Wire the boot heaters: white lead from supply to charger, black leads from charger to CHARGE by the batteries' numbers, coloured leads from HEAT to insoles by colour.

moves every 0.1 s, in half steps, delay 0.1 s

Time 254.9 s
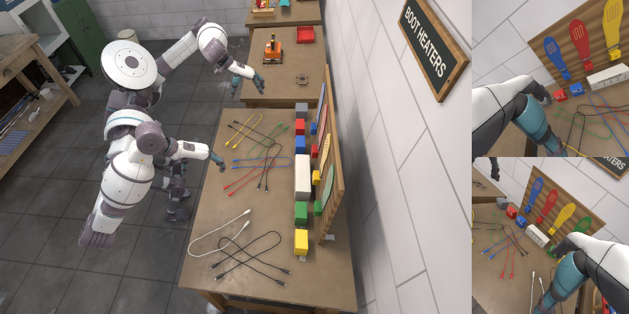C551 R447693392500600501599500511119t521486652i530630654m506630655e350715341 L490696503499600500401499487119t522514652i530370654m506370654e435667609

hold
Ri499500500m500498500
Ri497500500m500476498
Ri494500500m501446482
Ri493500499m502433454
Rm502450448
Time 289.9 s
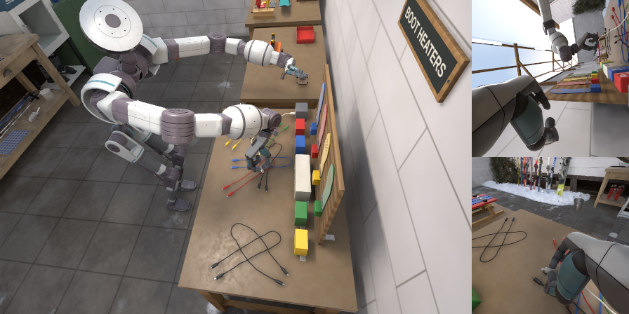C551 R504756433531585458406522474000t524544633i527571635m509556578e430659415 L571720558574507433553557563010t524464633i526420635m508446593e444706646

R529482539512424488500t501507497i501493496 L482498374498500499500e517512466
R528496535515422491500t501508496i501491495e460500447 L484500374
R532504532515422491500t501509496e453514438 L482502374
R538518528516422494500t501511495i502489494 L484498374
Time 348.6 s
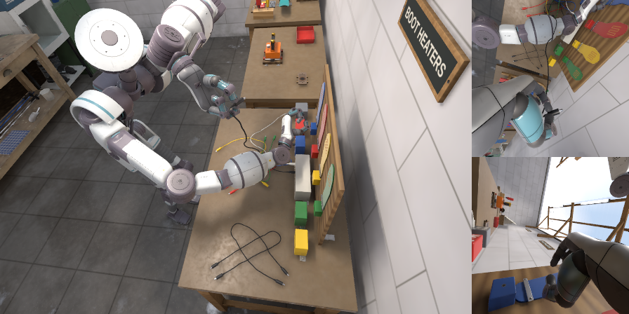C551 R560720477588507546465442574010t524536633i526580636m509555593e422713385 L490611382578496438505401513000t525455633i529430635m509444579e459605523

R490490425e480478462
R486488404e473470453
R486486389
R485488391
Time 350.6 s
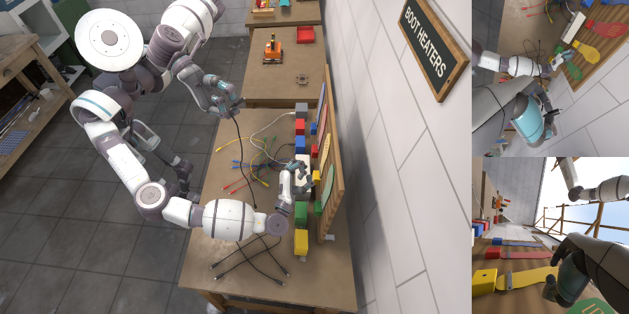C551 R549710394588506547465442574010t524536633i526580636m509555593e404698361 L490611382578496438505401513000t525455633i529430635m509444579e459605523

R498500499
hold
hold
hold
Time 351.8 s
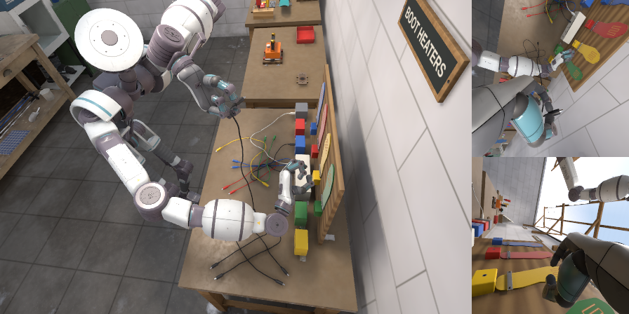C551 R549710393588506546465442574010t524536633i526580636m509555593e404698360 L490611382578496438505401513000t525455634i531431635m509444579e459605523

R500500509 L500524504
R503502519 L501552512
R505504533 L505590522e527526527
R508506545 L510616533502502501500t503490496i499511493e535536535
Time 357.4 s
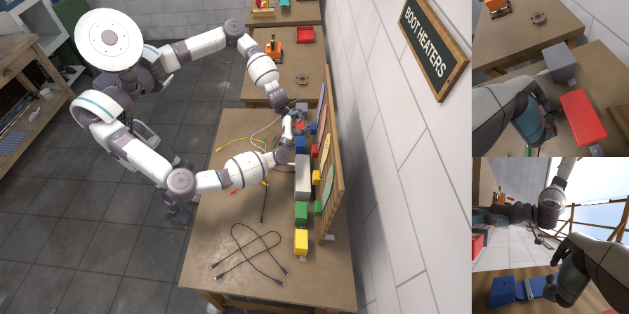C551 R560720477588506546465443575010t524536633i526580636m509555593e422713385 L546777518518589458496458409000t525456634i527430635m509444578e477671600

hold
L504500500t501494497i502508495m500500501
Lt501493497i502509495
Lt501491496i502510494
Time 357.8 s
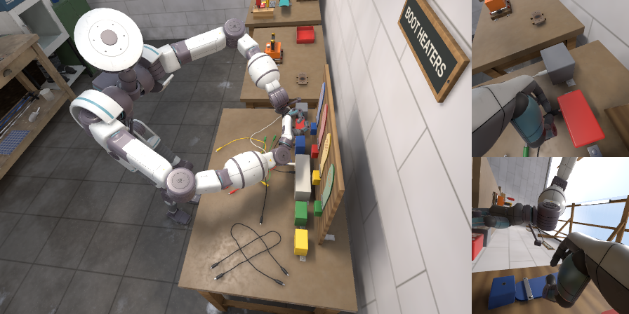C551 R560720477588506546465443575010t524536633i526580636m509555593e422713385 L547777518518589458496458409000t524456633i527430635m509444578e477671599

Lt502490496i502511493
Lt502489496i502512493
Lt502489495i503513492
Lt502487494i503514491
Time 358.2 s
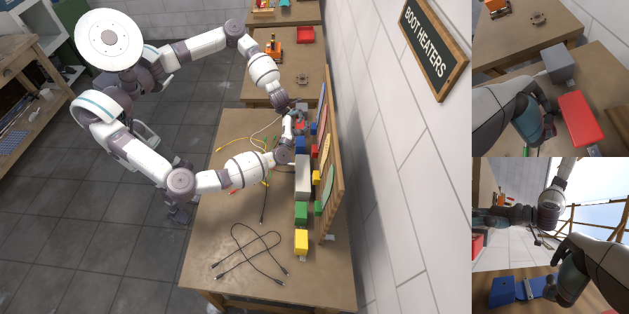C551 R560720477588506546465443575010t524536633i526580636m509555593e422713385 L547777518518589458496458409000t524455633i527430635m509444579e477671599

L504502500t504479489i505521485m500500501
L510500498t504474485i505526481
L513500499t505474485
L516500498m500500499
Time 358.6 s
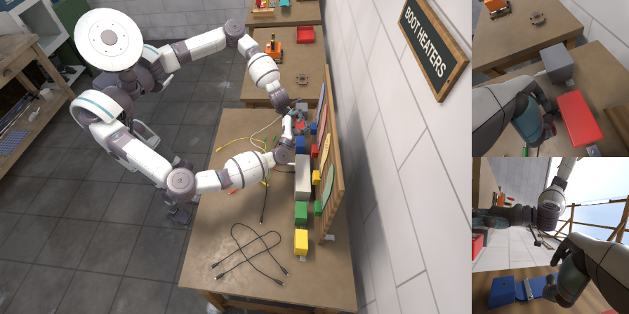C551 R560720477588506546465443575010t524536633i526580636m509555593e422713385 L547777517518589458496458409000t524454633i527430635m509444580e477671599

L518502499
L520502500
L518502499t506474483i506526482
hold
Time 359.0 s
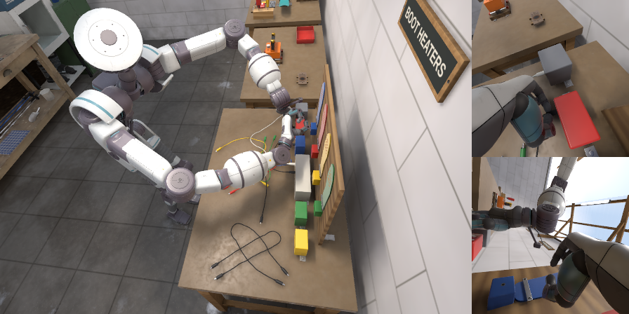C551 R560720477588506546465443575010t524536633i526580636m509555593e422713385 L549777517518589458496458409000t522454633i527429636m509444579e478671598

hold
L511500500
hold
L506500501
L499500502
L497500503
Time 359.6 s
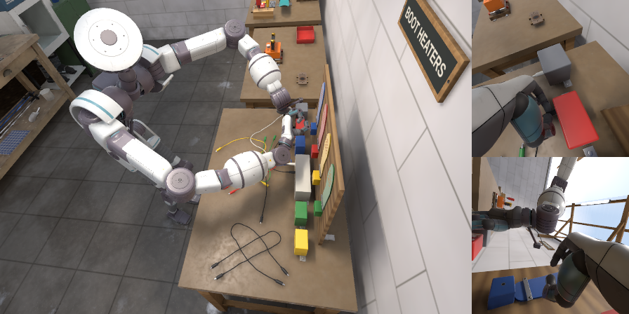C551 R560720477588506546465443575010t524536633i526580636m509555593e422713385 L549777517518589458496458409000t522454633i527429636m509444579e478672598

hold
hold
L502500501t505477486i505523485
L504500500t502490495i502510495
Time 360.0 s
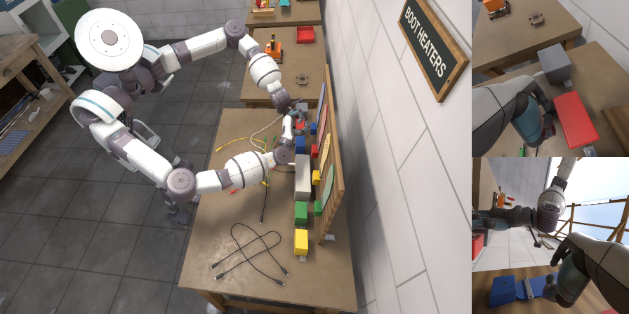C551 R560720477588506546465443574010t524536633i526580636m509555593e422713385 L549777517518589458496458409000t523454633i527430636m509444579e478671598

L505494504t500501500i500501500
L503486508i500499500
L501474512t500501500
R496500500 L498464514i500499499
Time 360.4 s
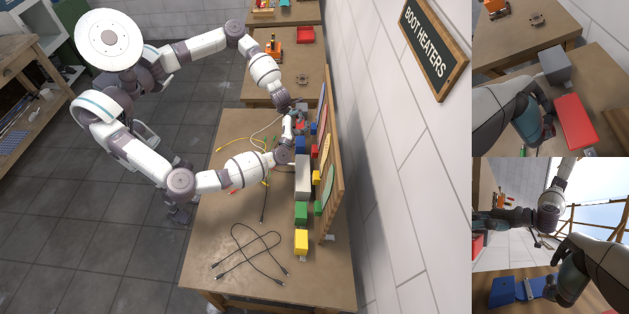C551 R560720477588506546465443574010t524536633i526580636m509555593e422713385 L549776518518589458496458409000t522456634i527429637m509444579e477671599

R476500500502498501500 L495454511496502498500t501502500i500497500m500501503
R452504494502494501500 L495446502490500498500t501506500i499494500m500502508e482476531
R422510478500490500500 L491434485476492500500t501508500i499492500m500502509
R401514458496486498500 L489424466461482504500m500501509
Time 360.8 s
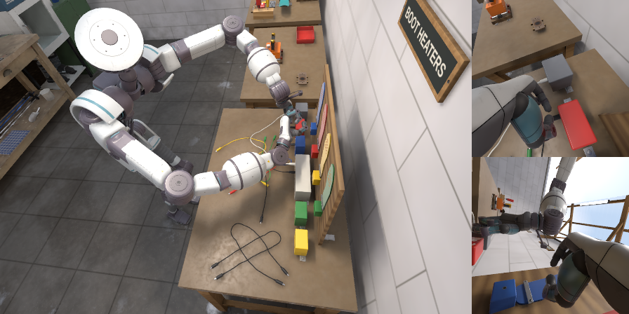C551 R556721477588507548464442574010t524536633i526580636m509555593e419713382 L549767520519587455495455411002t523458633i527426636m509445582e474668604

R396530438482480496500 L488436462449472510500m500499507
R408530426469472491500e457432424 L491446461443466516500
R427530419457466488500e478402442 L494460464440464521500e476522544
R439536420448464490500e493390462 L496470465440462526500m500500501e477524538
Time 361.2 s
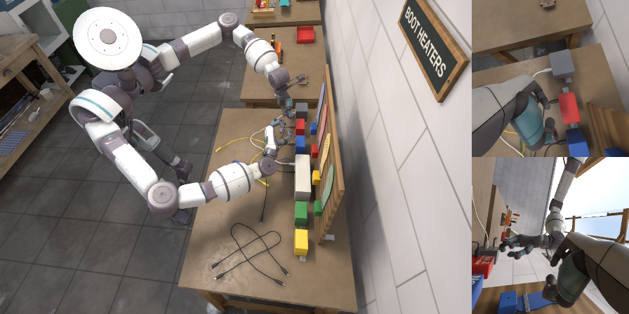C551 R536725466582509557453452574010t524536633i526580636m509555593e408707367 L547752511525571434513430430011t524464633i526420636m509446592e469668613

R452526422442462494500 L499464462439462528500e478524534
R455528423438460501500 L495472463441462533500e480530530
R461530426436460506500 L495474463443462534500
R468526429432462509500 L496472459442464536500
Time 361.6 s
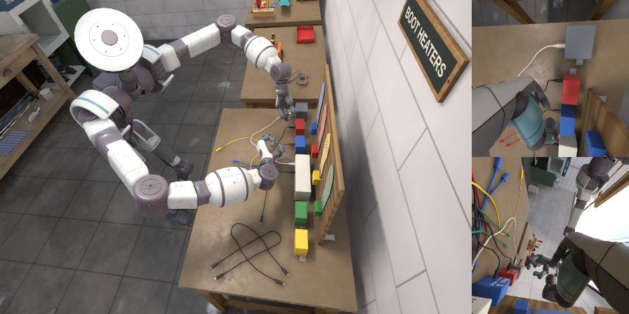C551 R524733451567529569433484572010t524536633i526580636m509555593e407686361 L546745503534545418542414470011t524464633i526420636m509446593e465673620

R472528435430464515500 L496476459443464538500
R474526436429468517500 L497476457445466541500
R477526439427470520500e550402568 L497476457446468542500
R478526437428472523500e551422573 L499476458447468544500
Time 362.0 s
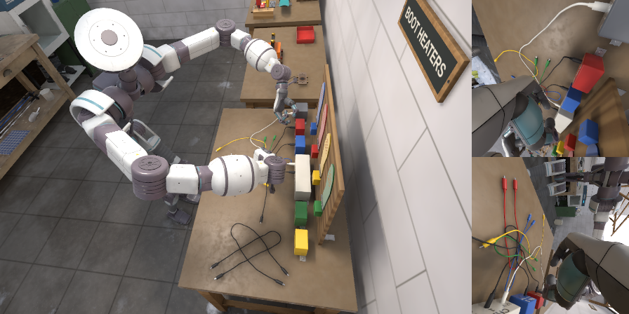C551 R517740438547563561417508556010t524536633i526580636m509555593e413666367 L546738495548524415565426516011t524464633i526420636m509446593e463681623

R480526441428474525500e553448574 L500476456447470546500e495548502
R480530441427476527500e549480568 L500476456446472548500e499530497
R483528440427478527500e549498566 L503474453448474549500e497560492
R481532439426480528500e551506573 L505474454449476550500e497578488
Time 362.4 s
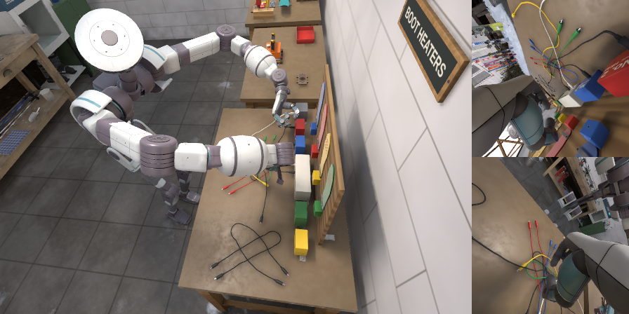C551 R511747424527592530407516533010t524536633i526580636m509555593e422655380 L547732486560511421576462553011t524464633i526420636m509446593e462689623

R481536439426484528500e551520573 L505480454448480553500
R484538438426486528500e546544564 L508474453446482553500
R481546430429490527500e547556562 L512474453446482553500
R480556423434496525500e538570552 L515478447449484552500
